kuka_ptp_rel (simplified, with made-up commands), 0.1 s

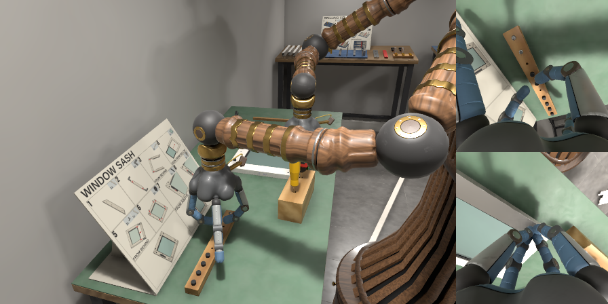R joints 23 58 -104 109 55 -88 17, 473 62 42, 0 0 -100, 28 96 0, 0, tips 0 -4 180, 13 3 181, 0 12 180, -13 3 181. L joints 66 60 -92 88 60 -87 40, 671 446 57, 0 -1 -100, -96 -28 0, 22, tips 0 21 163, 146 0 158, 0 -21 163, -146 0 157. Torso joints 467. Base. Camera 442 1147 653, 23 -86 -46, -97 -23 -6

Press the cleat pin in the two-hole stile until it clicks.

R: PTP_REL {A1 -0.01, A2 -0.12, A3 -0.11, A4 -0.21, A5 -0.13, A6 0.16, A7 -0.10}
L: GRIP(22.3)
